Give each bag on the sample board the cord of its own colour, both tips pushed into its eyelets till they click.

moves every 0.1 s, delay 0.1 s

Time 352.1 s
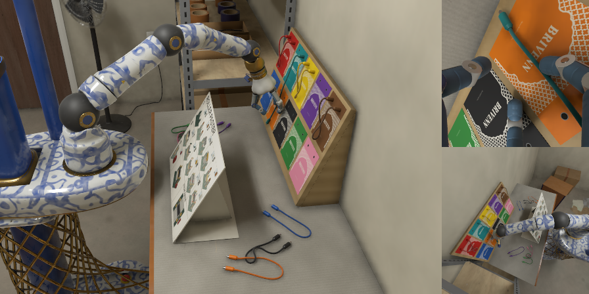C534 R547706617537593505592463512056t500464647i531518647m469518647e460621572

hold
hold
hold
hold
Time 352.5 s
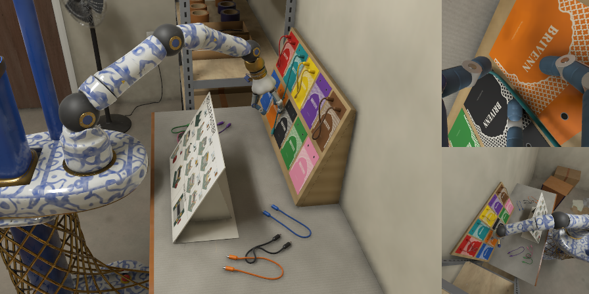C534 R547706617537593505592463512056t500464647i531518647m469518647e460621572

hold
hold
hold
hold
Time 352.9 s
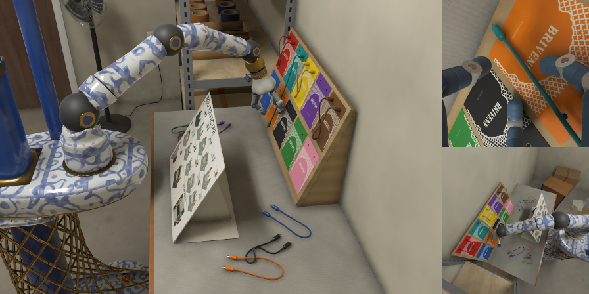C534 R547706617537593505592463512056t500464647i531518647m469518647e460621572

hold
hold
hold
hold
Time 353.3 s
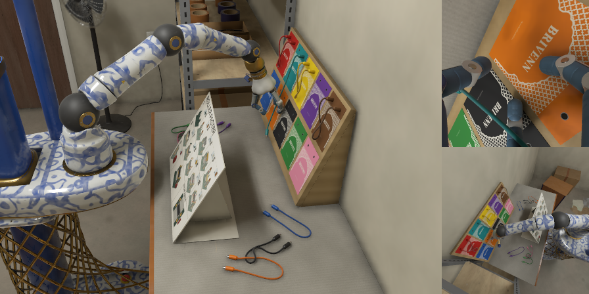C534 R547706617537593505592463512056t500464647i531518647m469518647e460621572

hold
hold
hold
hold
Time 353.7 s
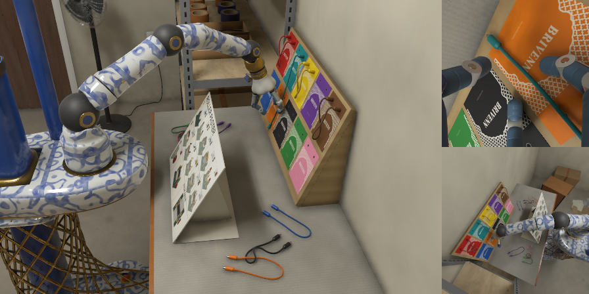C534 R547706617537593505592463512056t500464647i531518647m469518647e460621572

hold
hold
hold
hold
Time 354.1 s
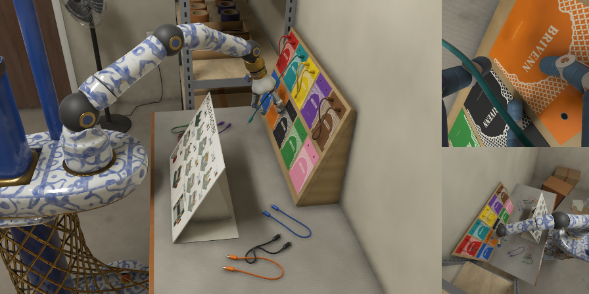C534 R547706617537593505592463512056t500464647i531518647m469518647e460621572

hold
hold
hold
hold
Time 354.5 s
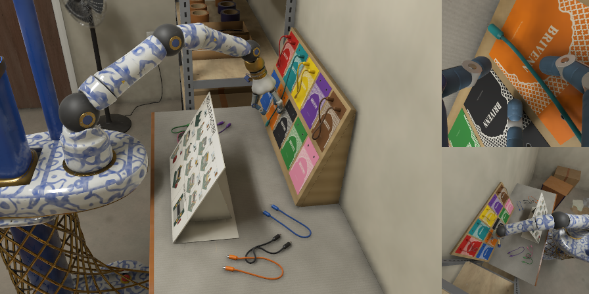C534 R547706617537593505592463512056t500464647i531518647m469518647e460621572

hold
hold
hold
hold
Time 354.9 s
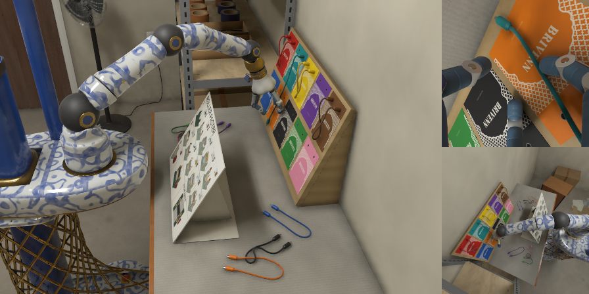C534 R547706617537593505592463512056t500464647i531518647m469518647e460621572

hold
hold
hold
hold
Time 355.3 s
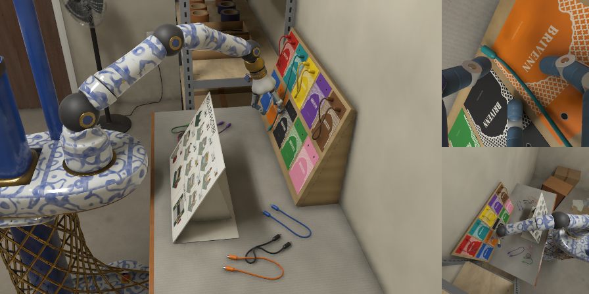C534 R547706617537593505592463512056t500464647i531518647m469518647e460621572

hold
hold
hold
hold
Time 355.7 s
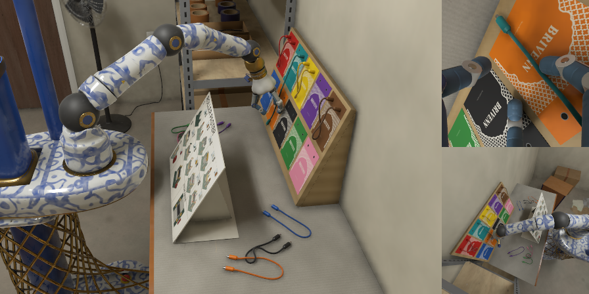C534 R547706617537593505592463512056t500464647i531518647m469518647e460621572

hold
hold
hold
hold
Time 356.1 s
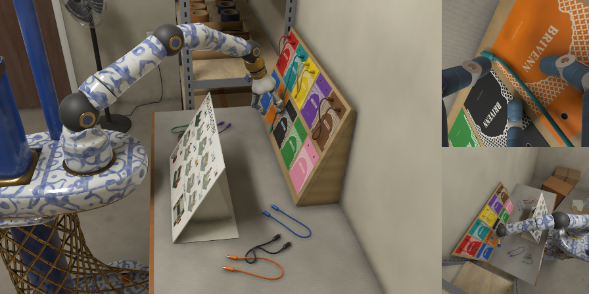C534 R547706617537593505592463512056t500464647i531518647m469518647e460621572

hold
hold
hold
hold
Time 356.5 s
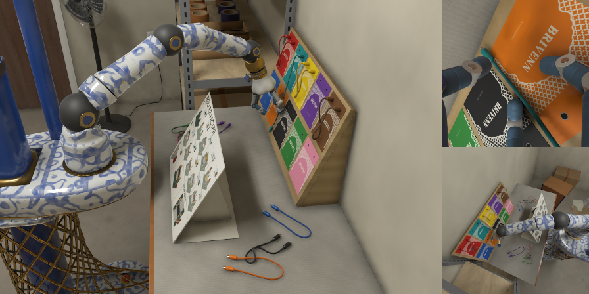C534 R547706617537593505592463512056t500464647i531518647m469518647e460621572

hold
hold
hold
hold
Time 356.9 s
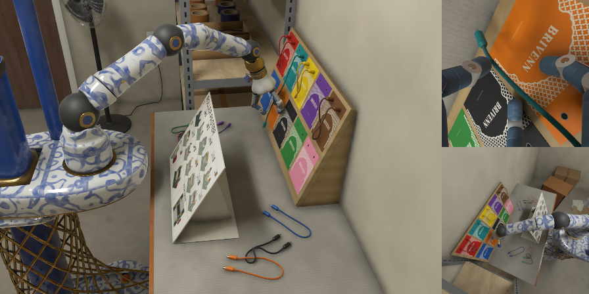C534 R547706617537593505592463512056t500464647i531518647m469518647e460621572

hold
hold
hold
hold
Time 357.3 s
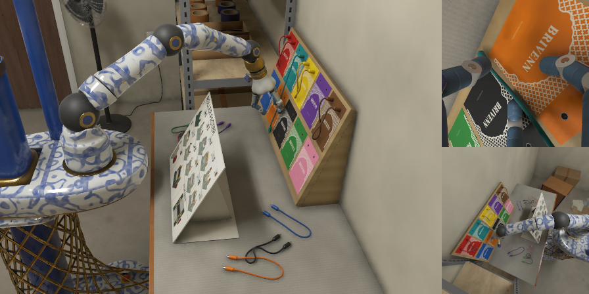C534 R547706617537593505592463512056t500464647i531518647m469518647e460621572

hold
hold
hold
hold
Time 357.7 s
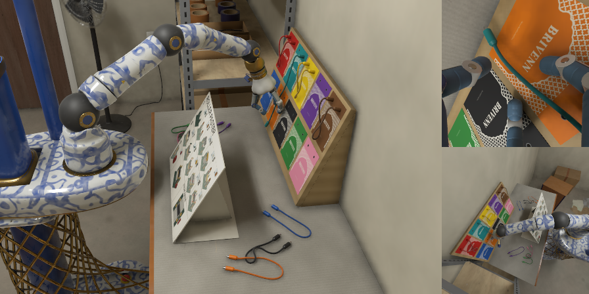C534 R547706617537593505592463512056t500464647i531518647m469518647e460621572

hold
hold
hold
hold
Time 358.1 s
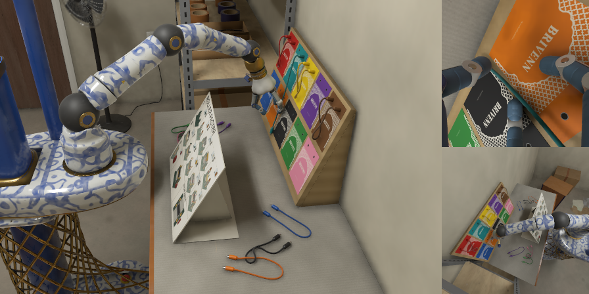C534 R547706617537593505592463512056t500464647i531518647m469518647e460621572

hold
hold
hold
hold
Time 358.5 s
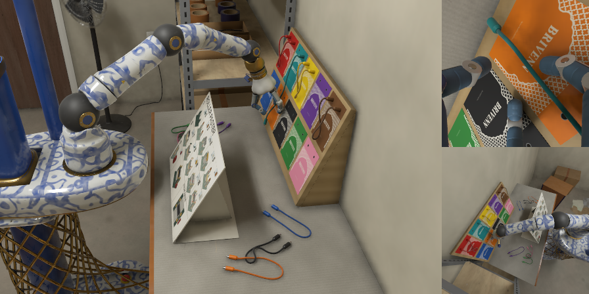C534 R547706617537593505592463512056t500464647i531518647m469518647e460621572

hold
hold
hold
hold
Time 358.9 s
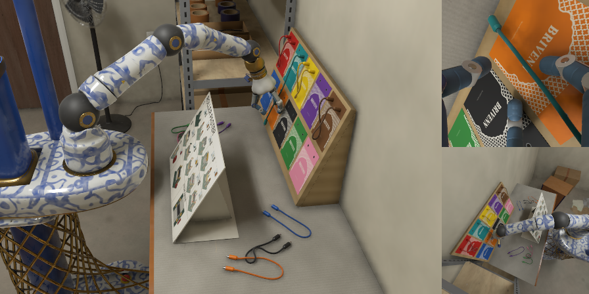C534 R547706617537593505592463512056t500464647i531518647m469518647e460621572

Rt500501500i499500500m502500500
R500502500t500507500i494497500m507497500
R500505500t500512500i490494500m511494500
R499507500t500513500i490494500m511493500
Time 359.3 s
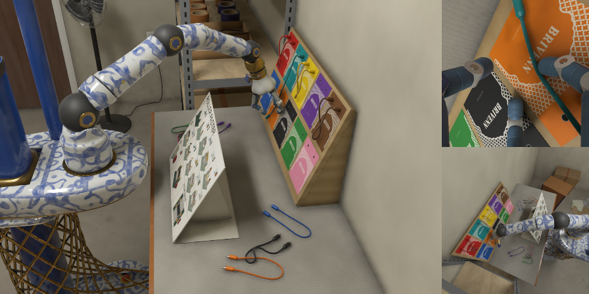C534 R547706618537593505592463512049t500468647i528517647m472516647e460621572

R498508500t500513500i489494500m512493500
R497509500t500506500i489494500m506497499
R497510500t500506500i495497500m506497499
R498510500t500502499i497498499m502499499
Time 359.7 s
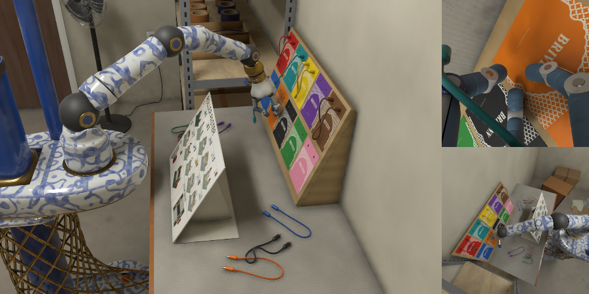C534 R546710618537593505592463512021t500482647i516509647m484510647e460622572

R498510499t500505498i496498497m506496497
R498510499t500502500i498499500m502499500
R497510500t500502499i497498499m502498499
R497510500t500504498i494496497m505497497
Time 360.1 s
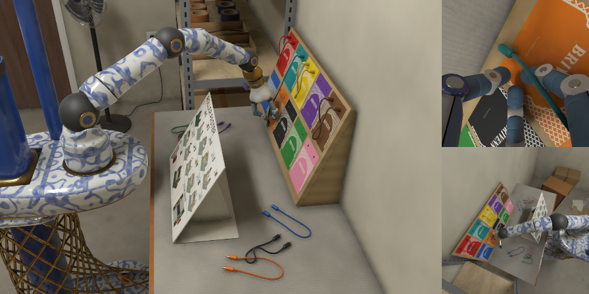C534 R546715617537593505592463512013t500486646i513508646m488507646e460624573

R498510499t500499501i500500501m500500501
R498510499t500501500i499499500m502499500
R498509500t500504499i495497498m505497498
R498508500t500499501i502501501m498501501
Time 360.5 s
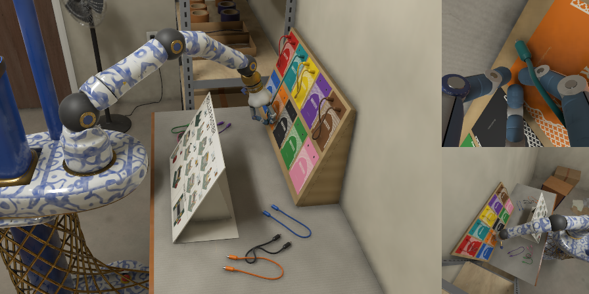C534 R544720617537593505592463512009t500487646i510506645m490506645e461625574

R498506499
R498504499
R498503500
hold
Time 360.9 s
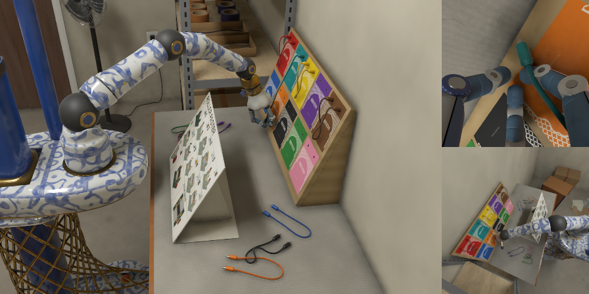C534 R544722617537593505592463512012t500486647i512507646m488507646e461626574

hold
hold
hold
hold
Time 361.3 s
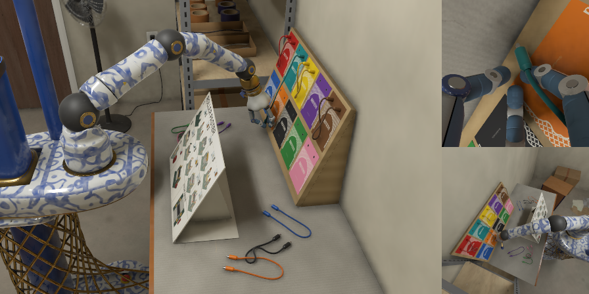C534 R543723617537593505592463512013t500486647i512507646m487507646e460626575

hold
hold
Rt500496499
hold
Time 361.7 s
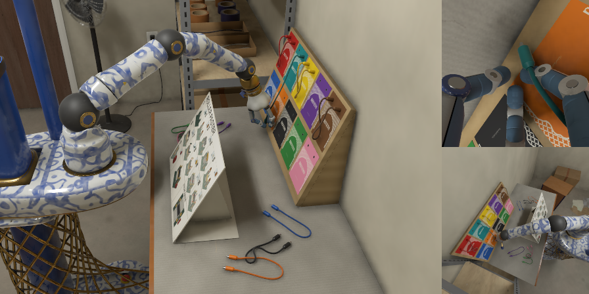C534 R543723617537593505592463512013t500485647i512507646m487507646e460626575

Rt500496499
Rt500496499
Rt500496499
Rt500495500
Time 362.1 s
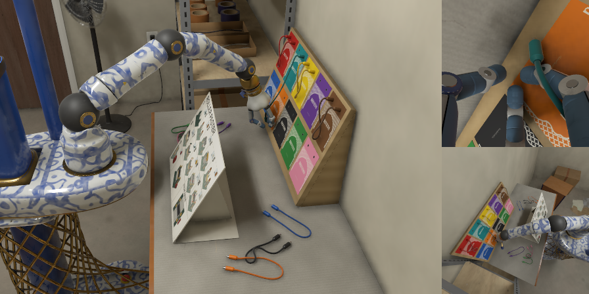C534 R543723617537593505592463512016t500480645i512507646m487507646e460626575

Rt500493501
Rt500493501
Rt500493501
Rt500493500
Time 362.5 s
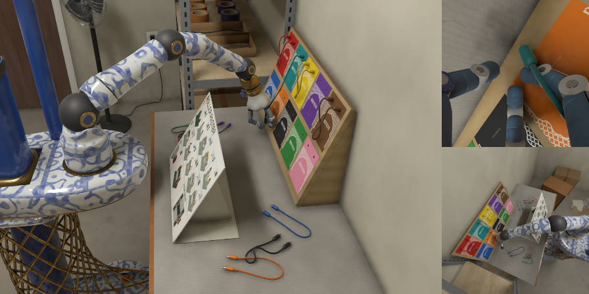C534 R543723617537593505592463512022t500472646i512507646m487507646e460626575

Rt500493500
hold
hold
hold
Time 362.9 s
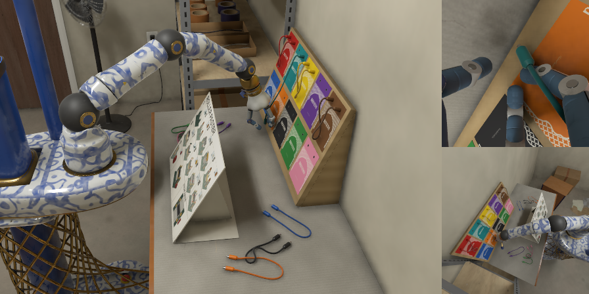C534 R543723617537593505592463512027t500465646i512507646m487507646e460626575

hold
hold
R501497501
R502493502
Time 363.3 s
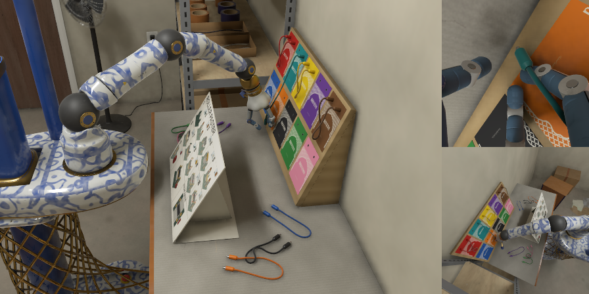C534 R544722617537593505592463512027t500464646i512507646m487507646e460626575

R503491503
R503491504
R502493505
R501496506
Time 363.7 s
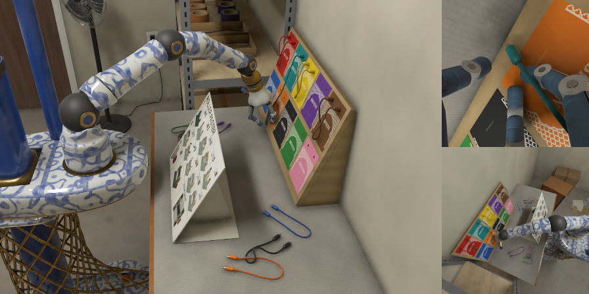C534 R545719619537593505592463512027t500464646i512507646m487507646e461626574

R499500505
R497504504
R497507504
R497509503
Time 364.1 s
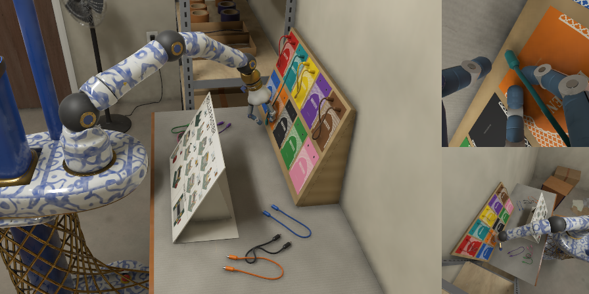C534 R544719621537593505592463512027t500464646i512507646m487507646e460627575

R497508502
R497507501
R498504500
hold
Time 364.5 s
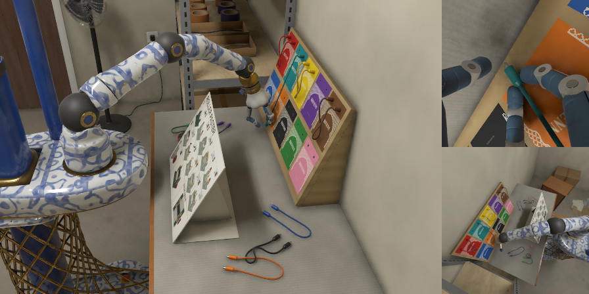C534 R543723622537593505592463512027t500464646i513507646m487507646e460629577

hold
hold
hold
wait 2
R500501500t500502500i502501500m499501500
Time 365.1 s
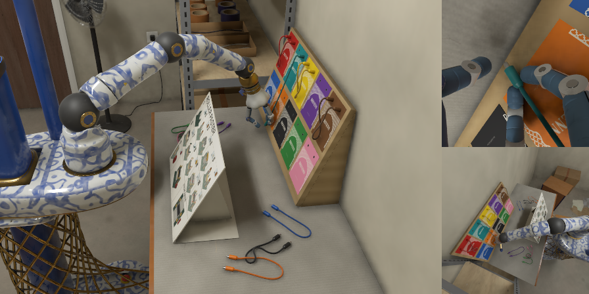C534 R543723622537593505592463512027t500464646i513507646m487507646e460629577

R500503500t500508500
R500505500t500511500i501501500m499501500
R501506500t500511500
Rt500511500
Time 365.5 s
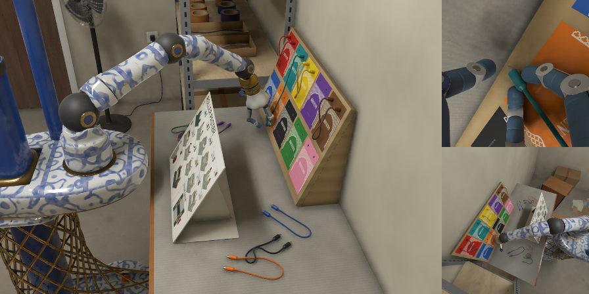C534 R543724622537593505592463512025t500471646i514508646m486508646e460630577

Rt500502499i496498498m504498498
Rt500511494i483491490m517491490
Rt500520488i470483478m530483478
R500500500t500524486i466482472m534482472
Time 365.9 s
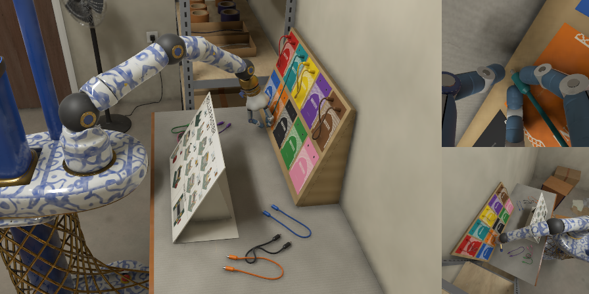C534 R543725622537593505592463512014t500481644i512505645m488505645e460631577

Rt500516491i466486473m534486473
Rt500506498i472492481m528492481
R501500500t500500501i478495487m522495487
R503501500t500496503i483497491m517498491
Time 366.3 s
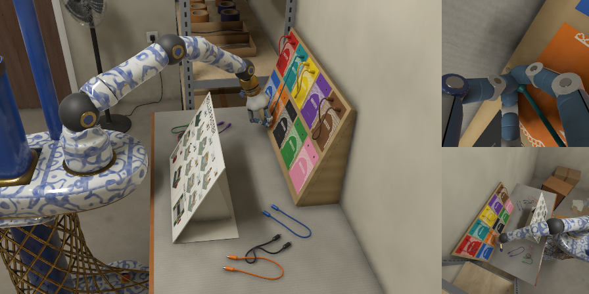C534 R543725622537593505592463512001t500494638i510498644m490498644e461631577

Rt500493504i487500494m513500494
R501501500t500491505i491502497m509502497
Rt500490505i496505499m505505499
Rt500493504i493503499m507503499
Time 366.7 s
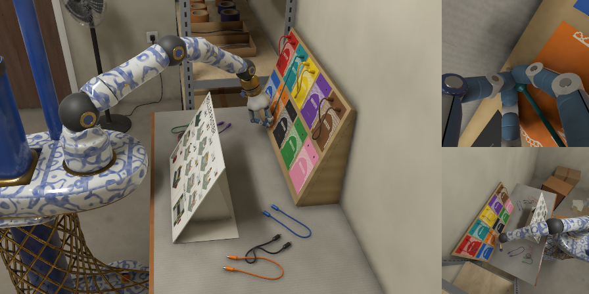C534 R544725622537593505592463512004t500490641i510499644m490498644e461632577

Rt500498503i506508502m494508502
R500500500i507509503m493510503
R498500499i507510502m493511502
Ri505510502m495510502
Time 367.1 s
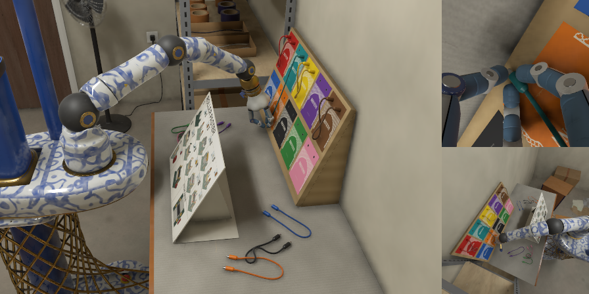C534 R544725622537593505592463512013t500483646i513503645m487503645e461631577

R501499500i503508502m496509502
Ri502507502m497508502
R500500500i502507502m498507502
hold
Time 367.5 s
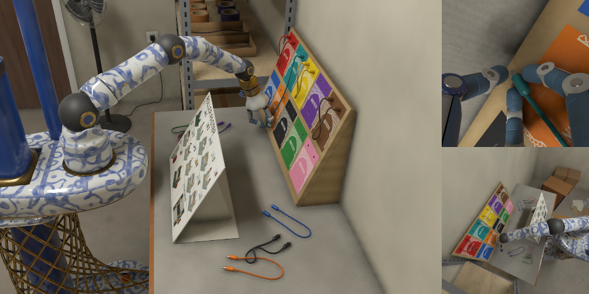C534 R542726622537593505592463512018t500483647i515508646m484508646e460631577

Rm499506502
hold
Ri502504502m499505502
Rm500504502
